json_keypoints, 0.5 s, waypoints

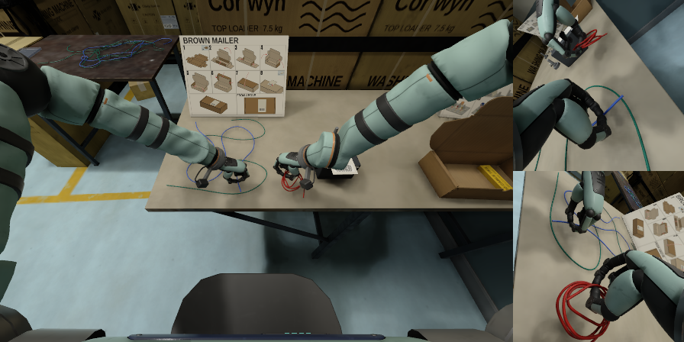R 448 -87 934, 0 0 -100, 71 71 0, 0, tips 14 30 91, 18 43 92, 5 38 52. L 448 60 899, -1 0 -100, -29 96 0, 0, tips 15 -32 91, 16 -43 91, 5 -38 52. Base. Head 0 49. Camera 112 0 1410, 60 0 -80, 0 -100 0
{"right": {"points": [448.1, -87.3, 1054.5, 440.5, -94.3, 934.5, 454.7, -80.2, 934.4], "thumb": [14.4, 30.2, 90.8], "index": [18.3, 42.7, 91.8], "middle": [5.1, 38.2, 52.5]}, "left": {"points": [448.8, 60.1, 1019.4, 445.1, 69.2, 899.4, 451.0, 50.1, 899.4], "thumb": [15.0, -31.7, 90.6], "index": [16.0, -42.9, 91.4], "middle": [5.4, -37.8, 52.4]}, "base": [0.0, 0.0, 0.000], "head": [0.000, 0.852]}

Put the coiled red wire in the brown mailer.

{"right": {"points": [440.6, -138.6, 1142.9, 432.4, -144.0, 1022.9, 449.3, -132.5, 1022.9], "thumb": [15.6, 36.9, 87.5], "index": [17.8, 37.1, 88.3], "middle": [5.1, 37.5, 53.1]}, "left": {"points": [448.0, 60.8, 1019.8, 444.4, 70.0, 899.7, 450.3, 50.8, 899.8], "thumb": [14.9, -37.7, 87.3], "index": [17.1, -37.3, 88.1], "middle": [5.4, -37.3, 52.9]}, "base": [0.0, 0.1, 0.000]}
